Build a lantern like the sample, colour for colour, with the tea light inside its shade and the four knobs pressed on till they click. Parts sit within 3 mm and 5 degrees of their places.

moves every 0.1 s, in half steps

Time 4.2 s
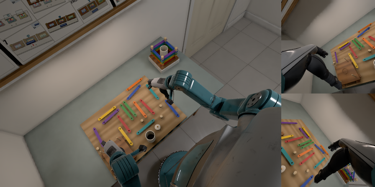C563 R498692350500600500420500560096t515488623i521606624m504606625e572690322 L450684276500600500580500440096t515512623i521394624m504394625e478689214

hold
B500497496
B501488487
B501477474
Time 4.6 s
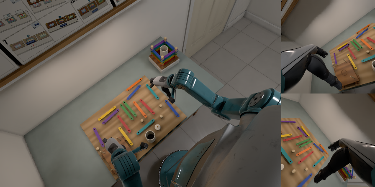C563 R503692353500600500422500562096t515488623i521606624m504606625e574690324 L453684281500600500578500437096t515512623i521394624m504394625e478689217

B502465461
B502455450
B501448441
B501442434
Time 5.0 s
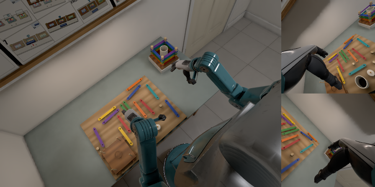C563 R535692377500600500433500574096t515488623i521606624m504606625e597690334 L473684314500600500567499425096t515512623i521394624m504394625e487689242

B501438430
B501437428
B500438429
B500440432
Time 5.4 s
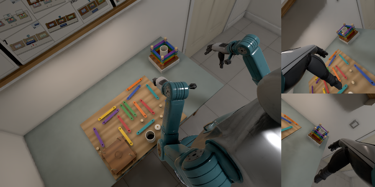C563 R583692398500600500451500587096t515488623i521606624m504606625e634690342 L509684350500600499548499412096t515512623i521394624m504394625e506689278

B501445437
B501452444
B501460454
B501470466
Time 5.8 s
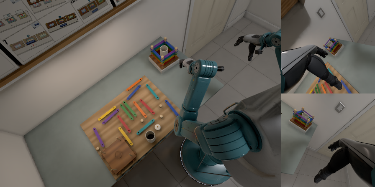C563 R621692406500600500466500594096t515488623i521606624m504606625e664690343 L540684371500600499533499406096t515512623i521394624m504394625e526689302

B501481478
B501493491
hold
hold
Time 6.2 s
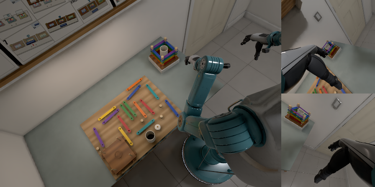C563 R626692407500600500469500595096t515488623i521606624m504606625e671690342 L544684374500600500531500405096t515512623i521394624m504394625e532689307

hold
hold
hold
hold
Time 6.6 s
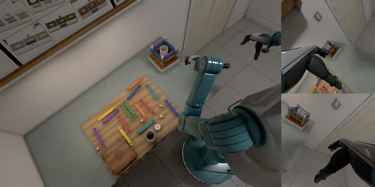C563 R626692407500600500469500595096t515488623i521606624m504606625e670690342 L545684374500600500531500405096t515512623i521394624m504394625e531689307

hold
hold
hold
R500508500e502506501 L500508500e504508500
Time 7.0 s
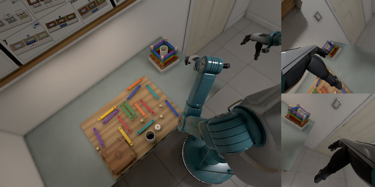C563 R626692407500600500469500595096t515488623i521606624m504606625e670690342 L545684374500600500531500405096t515512623i521394624m504394625e531689307

R500520500e502520501 L500520500e510522499
R500534500e501534503 L500534500e512538500
R500546500e502542501 L500546500e511546498
R500556500e505546496 L499556502e514552493
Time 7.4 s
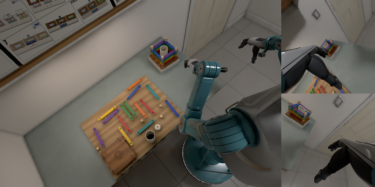C563 R626701407500600500469500595096t515488623i521606624m504606625e671696342 L545693374500600499531500405096t515512623i521394624m504394625e534696306

R500552500500500500500e504546498 L499552502e520550494
R500544500e501544503 L500544500e522548500
R500542500e502542504 L500542500e523546501
R499542502e502542504 L500542500e521546501
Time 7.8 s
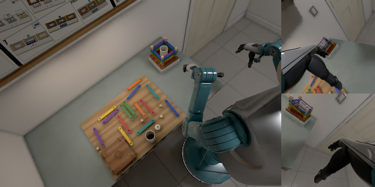C563 R626711407500600500469500595096t515488623i521606624m504606625e672706342 L545703374500600500531500405096t515512623i521394624m504394625e538707305

R500542500e501542503 L500542500e521546501
R500540500e500544504 L500542500e519544503
R500540500e500544504 L500540500e518544505
R500540500e501542506 L500540500e518544505
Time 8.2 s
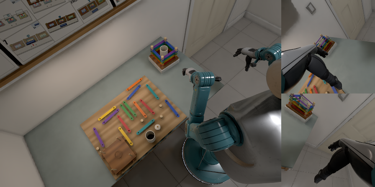C563 R626720407500600500469500595096t515488623i521606624m504606625e672716343 L545712374500600500531500405096t515512623i521394624m504394625e542717306

R500532500e501542510 L501534498e517542511
R500520500e499532513 L501520498e512532515
L500506500e510514511
R500500500
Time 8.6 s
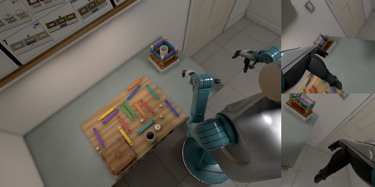C563 R626723407500600500469500595096t515488623i521606624m504606625e672723345 L545715374500600500531500405096t515512623i521394624m504394625e545724308

hold
hold
hold
L487500499500502500500t500497501i500503501m500504500e479500499
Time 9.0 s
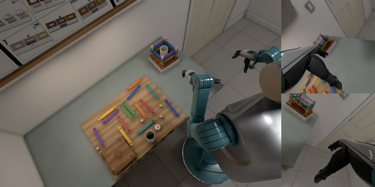C563 R626723407500600500469500595096t515488623i521606624m504606625e672722345 L545716374500600500531500405096t515512623i521394624m504394625e545724308

L472502496500504500500t500491501i500509501m500509500e454500494
L448512488502510501500t500488501i500511501m500512500e420502472
L428524479503514499500t500488500i500512500m500512500e391500444
L415536466501516498500t500489500i500511500m500512500e382494414
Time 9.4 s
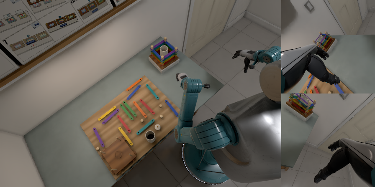C563 R626724407500600500469500595096t515488623i521606624m504606625e672722345 L532719371500600501523501403075t515498624i521409626m504408625e529724301

L412542455501518498500t500496500i500502500m500502500e406488392
L415544443502518501500t500483500i500510500m500506500
L422546433502516501500t500496500i500504500m500504500
L429548426500516500500t500490500i500506500
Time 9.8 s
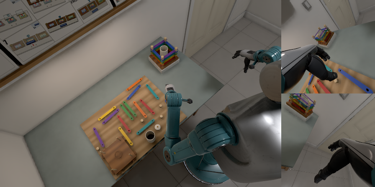C563 R626723407500600500469500595096t515488623i521606624m504606625e672722345 L514729358500600502510502401056t515487625i521417626m504415625e514720276

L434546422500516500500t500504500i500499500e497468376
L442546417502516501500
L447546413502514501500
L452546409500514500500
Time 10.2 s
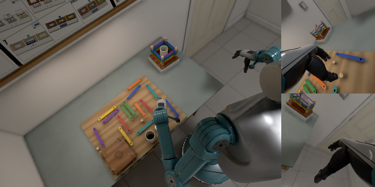C563 R626723407500600500469500595096t515488623i521606624m504606625e672722345 L502738339500600503498503400059t515490625i521416626m504415625e515712250

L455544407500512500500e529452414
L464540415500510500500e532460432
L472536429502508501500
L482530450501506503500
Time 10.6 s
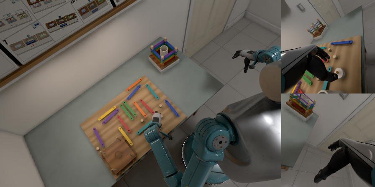C563 R626724407500600500469500595096t515488623i521606624m504606625e672722345 L494747323501600504491504400060t515490625i521416626m504415625e521703234

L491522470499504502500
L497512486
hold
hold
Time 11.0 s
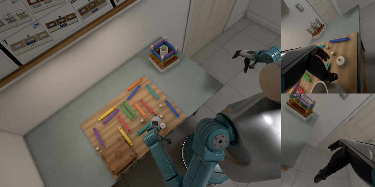C563 R626723407500600500469500595096t515488623i521606624m504606625e672722345 L494749320500600504490504401060t515490625i521416626m504415625e523701232

hold
hold
hold
L503492502500504500500
